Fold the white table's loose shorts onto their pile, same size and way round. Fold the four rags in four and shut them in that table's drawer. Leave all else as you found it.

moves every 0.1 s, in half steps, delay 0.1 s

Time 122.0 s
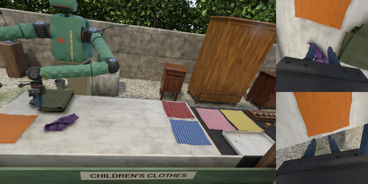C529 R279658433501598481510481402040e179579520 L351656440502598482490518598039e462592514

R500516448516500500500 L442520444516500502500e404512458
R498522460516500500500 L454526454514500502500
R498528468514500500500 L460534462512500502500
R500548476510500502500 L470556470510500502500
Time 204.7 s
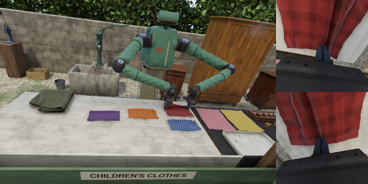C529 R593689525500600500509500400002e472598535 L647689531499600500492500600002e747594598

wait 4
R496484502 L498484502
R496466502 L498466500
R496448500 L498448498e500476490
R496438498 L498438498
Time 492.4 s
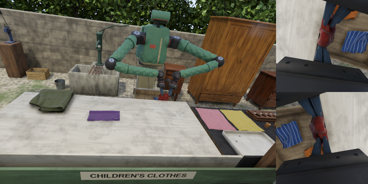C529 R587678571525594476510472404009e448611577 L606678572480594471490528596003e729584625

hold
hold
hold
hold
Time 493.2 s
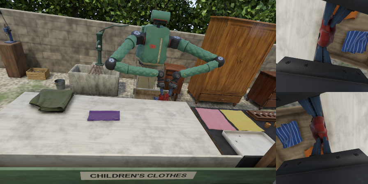C529 R587678571525594476510472404009e448611577 L606678572480594471490528596003e729584625

hold
hold
R498498500 L498498500
R500508496496500498500 L500508494496500498500
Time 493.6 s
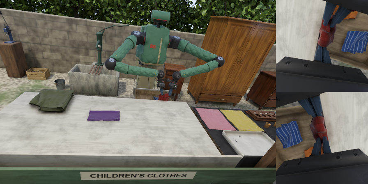C529 R587678571525594476510472404009e448611577 L606678572480594471490528596003e729584625

R500518490492500498500 L502518490492500498500e492510492
R502528488488500498500 L502526490488500498500
R504532490484500498500 L502532490484500498500
R504536500484500498500e512522506 L504536498484500498500
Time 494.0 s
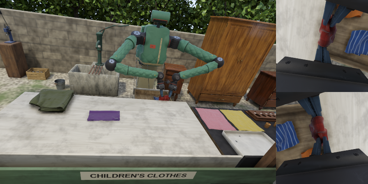C529 R587683568526592470510466406009e448614577 L606683570481592465491534594003e728586625

R504534508486500498500 L504534506484500498500
R502530518486500498500 L502530518486500500500
R500524528488500498500 L500524528488500500500
R496518534490500500500 L496516534490500498500
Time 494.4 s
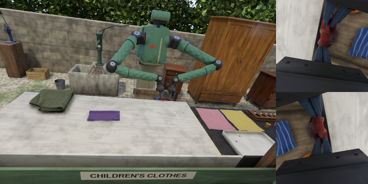C529 R588691571528587459509455411009e450621580 L607691572482587455491545589002e729595630

R494514540490500500500 L494514540490500498500
R494514540492500498500 L494514540490500498500
R496516538492500498500 L496516538492498500500e498522510
R496520538492500500500 L494518538492500500500e498522510
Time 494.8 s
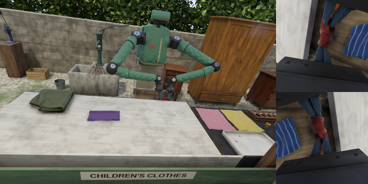C529 R587695579528584454509450414009e450627584 L606695580483584449491550586002e729601633

R494520536492500500500 L494520536492500498500
R494522534494500500500 L496524534494500498500
R494524532494502498500e504520512 L496524532494500500500
R496526530 L496526530494500500500
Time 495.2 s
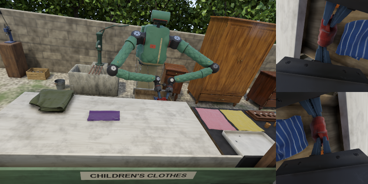C529 R587700587528581449508445417009e451632587 L606700588483582445491555583002e729608637

R496528528496500500500 L496528528
R496530524 L496530526496500500500
R496532522496500500500 L496530524
R496528518 L496526518498500498500
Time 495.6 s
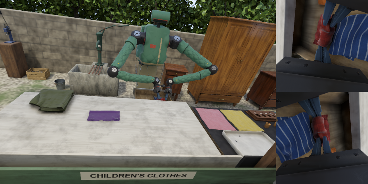C529 R586706591528581448508444418009e452636589 L605706593483580443491557582002e729612639

R496518512 L496518512498500498500
R498508506 L498508506
hold
hold
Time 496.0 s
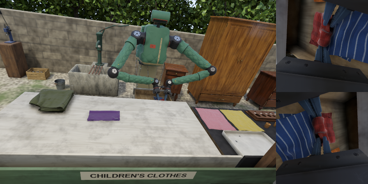C529 R586710593528580447508443418009e452639592 L605710595484580442492557581002e728616641

hold
R498498508 L498500508e498498494
R496498514 L498500514e498500496
R498498512
hold
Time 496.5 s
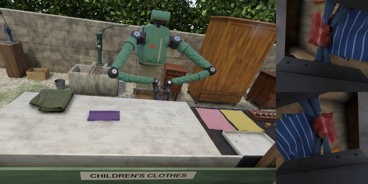C529 R586710595528580447508443418009e452640592 L605710596484580442492557581002e728616641

R498498502
L498498502
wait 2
R498496502498500500510 L498496502500500500511
R498496502498500500517 L498494502500500500524
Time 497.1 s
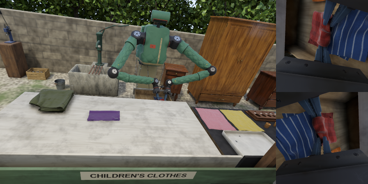C529 R586710595528580447508443418009e452640592 L605710596484580442492557582002e728616641

R500494502
L498494502
hold
hold
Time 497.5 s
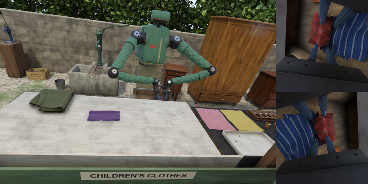C529 R586709595528580446508442419026e452640592 L605710596484580442492557582026e728615641

hold
R490478516500500498503 L502478518500500500503
R484456528502500500506e486482492 L506456530500500500505
R480430518510500502500e482462480 L504430520508500500500
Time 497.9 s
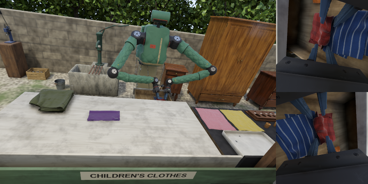C529 R585707597529580447508443418032e451640592 L605707598483580442491557582026e729615641

R480414500518500502500e476446472 L496414502518500502504
R478406486522500502500e470436470 L488406486522500502500
R478404478524500502504e470428468 L480404478524500502500
R478416472522496504500 L476414472522496504500
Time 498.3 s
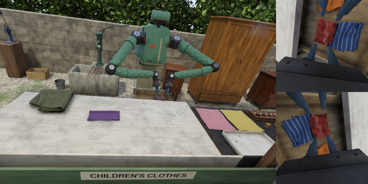C529 R581688596527586458509454412036e446630587 L604689598482586453491546588034e732604639

R474428468518490504500 L474426470518492504504e486450452
R466434460512486506500 L468434466514486506500e478464450
R460438448510482506504 L462438460510482506500e472476448
R456444438508480508500 L456442454508480506500e464484444
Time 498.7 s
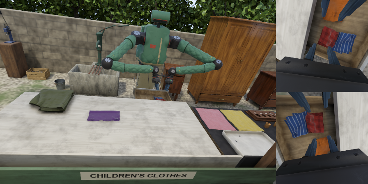C529 R573671586527592472520467408040e435608582 L598672589482591463480533592038e728593627

R452448430508480508500 L450446448508480508504e458486442
R448450422508480506500 L444450442508478508500
R446456418508480506504 L440456440508480506500
R444462416508478508500 L436464440506480506500
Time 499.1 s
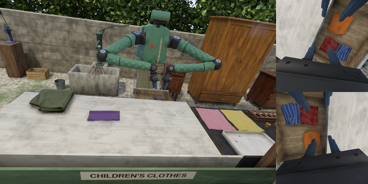C529 R563661570525595482535474410044e424592583 L586661577483593466464526590042e718590614

R444470416508478508500 L436470440506478508503
R446482420508478508500 L438480442506478508500e438504444
R448490424506478506500 L438488442506478506500
R450494426504474506500 L438494442504474506500
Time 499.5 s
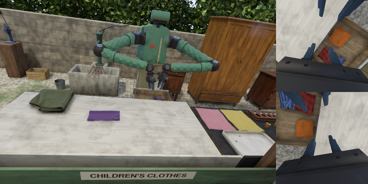C529 R551657551522597492551481416044e418583586 L572657564484593469449519584045e704591601

R450498426502470506504 L436498444502470506503
R448498424502470506500e498482498 L434498444502470506500
R448498422502470506500 L430498444502470506500
R448496422502470506500 L428498442502470506500
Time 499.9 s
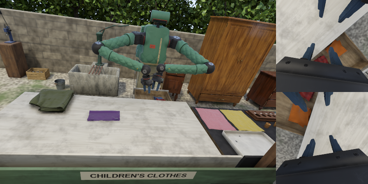C529 R539658534519598499569485430048e416579587 L557657551487594468430514570048e688596591

R448498424502470506500 L428498442500470506500e412520460
R448498424502470506500 L428498442500470506500e410516462
R450498424502470506500 L426498442502470506503e406516464
R450500426502470506503 L426498440502470506500
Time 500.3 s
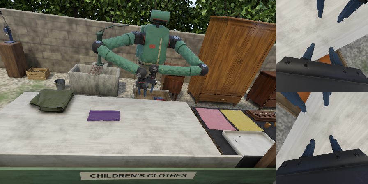C529 R529658519516599504583489445048e417577586 L543658539490594467417511555048e674599585

R450498426500470506500 L426498440502470506504
R450498428500470506500e532498476 L426500442502470506500
R452500432502470506500 L428500442500470506500
R452500432502470506500 L430500440500470504500
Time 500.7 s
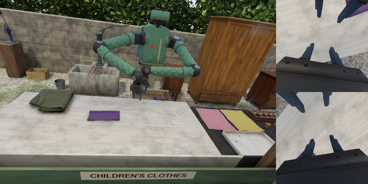C529 R516659500510599510594494468051e422576582 L524659523495594467405506532052e648603578

R456502436500472504503 L434502440500472504500e396508486
R456506438500472504500 L432506440500472504500e394506490
R456510440500472504500 L434510440498472504503e390508494
R458514442498472504500 L434514438498472504500e384508498
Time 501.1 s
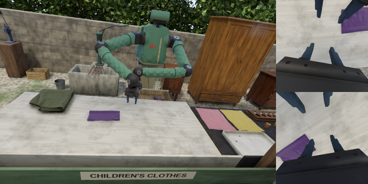C529 R507660488505599512599496486054e426576579 L511660511499595468401503514052e633604576

R456516444498472504500 L434516438498474504500e378504502
R458518444500472504500 L434518438498474504500e372502508
R462518448500472504500 L438518440498474504500
R470514460498478504500 L452516452500478504500
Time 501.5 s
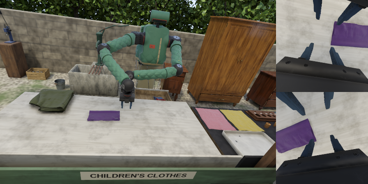C529 R496666473500599513599499510054e435578574 L494665495504595468400501490055e603604576

R478508474498486504500 L468510470500484502500
R490502488498492502500 L486502486
hold
hold
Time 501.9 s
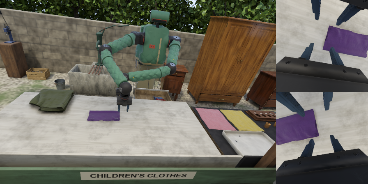C529 R493667469498599512599500517054e437579573 L490667491505595469401500483055e594603578

L502496502
hold
L500498502
L502498502
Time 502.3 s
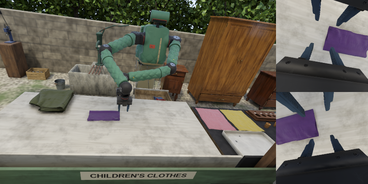C529 R493667469498599512599500517054e437579573 L489667491505595468401500483055e593603578

R504496502
hold
hold
hold
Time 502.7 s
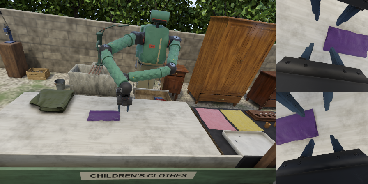C529 R494667469498599512599500517054e437579573 L490668491505595468401500483055e593604578

hold
Re528500484
Re530484482
Re534476478
Re536474478
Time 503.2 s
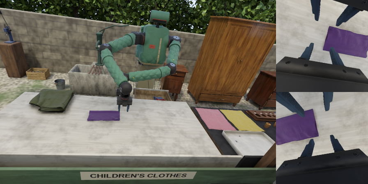C529 R493668469498599512599500517054e438576572 L489668491505595468401500483055e593604578

Re534478482
Re536484480
hold
hold
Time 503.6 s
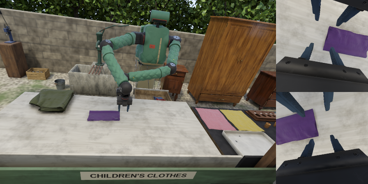C529 R493667469498599512599500517054e440567570 L490667491505595468401500483055e593604578

L502496502
hold
hold
hold
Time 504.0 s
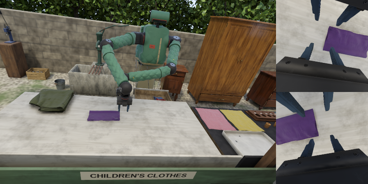C529 R493667469498599512599500517054e440567570 L490668491505595468401500483055e593604578

B500496500
B500489500
B500480500
B500472500
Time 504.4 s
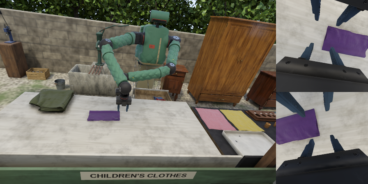C529 R490667469497599512599501517054e435567570 L486667490505595468401499483055e588604578

B500465500
B500461500
B500459500
B500460500
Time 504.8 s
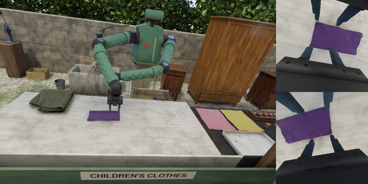C529 R474668467498599512599500517054e424567568 L470668489505595468401500483055e576604576

B500463500
B500467500
B500474499
B500482499
